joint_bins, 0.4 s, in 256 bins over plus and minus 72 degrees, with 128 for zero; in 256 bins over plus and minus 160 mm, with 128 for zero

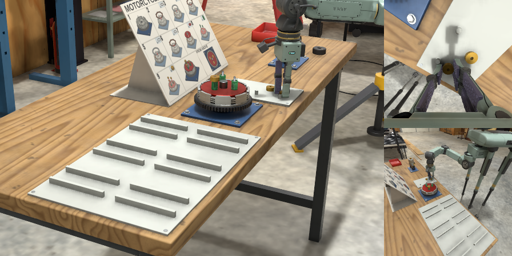R joints 59 98 -79 119 -78 95 4, 640 14 19, 0 0 -100, 85 -53 0, 23. Torso joints 618. Base. Camera -447 1326 626, 69 -61 -40, -66 -75 2

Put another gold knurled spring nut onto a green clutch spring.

127 133 136 124 136 133 125 0 128 128 128 128
